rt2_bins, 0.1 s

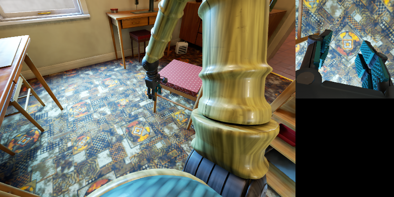R 543 -475 565, -2 -16 -99, -26 95 -15, 58. Base. Head -40 43. Camera 113 -54 1087, 56 -47 -68, -64 -77 0

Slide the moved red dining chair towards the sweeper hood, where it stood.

0 125 113 115 125 128 128 124 128 128 128 128 128
